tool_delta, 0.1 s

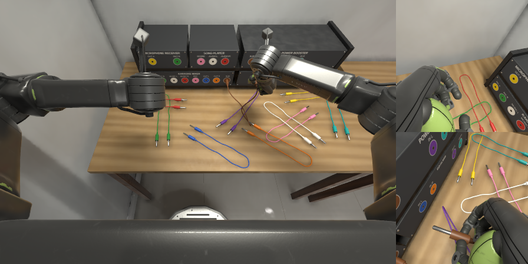R 227 481 522, -31 82 47, 94 32 6, 0, tips 18 36 105, 19 57 107, 7 45 62, -10 43 56, -22 42 51. L -150 368 395, 24 66 71, 97 -17 -17, 14, tips 17 -26 106, 18 -67 108, 6 -43 75, -10 -40 66, -21 -39 60. Base. Head 0 58. Camera 640, 0 85 52, 100 0 0

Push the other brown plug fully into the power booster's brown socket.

R513509501498503507500t501515491i504483490m500500499r500501498l500500500 L500500500500500500501t500500500i500500500m500500500r501500500l501500500 B500500500
